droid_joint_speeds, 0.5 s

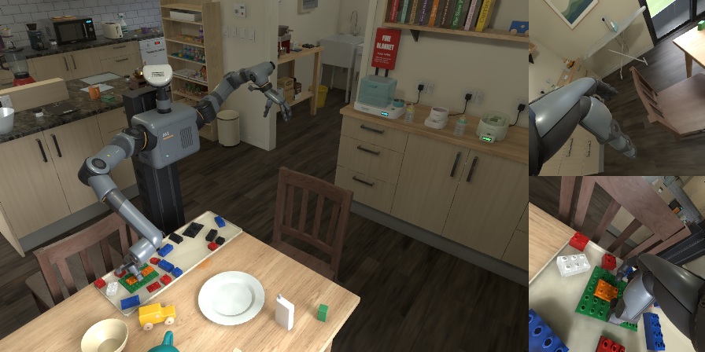R joints 70 79 -102 82 118 -89 -162, 417 -495 29, 0 1 -100, -98 19 0, 20, tips 17 21 108, 26 71 109, 6 44 74, -13 40 66. L joints 97 125 -70 115 -80 78 -151, 432 378 432, 1 0 -100, -97 -26 -1, 96, tips 17 13 122, 29 -106 123, 6 -107 125, -18 -107 121. Torso joints 607. Base. Camera 1450 -943 1106, -54 66 -52, 77 64 0

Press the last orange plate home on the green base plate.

[-0.02, -0.01, 0.02, -0.07, 0.05, -0.01, 0.04, 0.89, 0.000, 0.005, 0.000, -0.002, -0.014, 0.000, 0.000, 0.000, 0.000, 0.000, 0.000, 0.000, 0.00, 0.00, 0.00, 0.00, 0.00, 0.00, 0.00, 0.00, 0.000, 0.000, 0.000, 0.000, 0.000, 0.000, 0.000, 0.000, 0.000, 0.000, 0.000, 0.000, 0.000, 0.000, 0.000, 0.000]
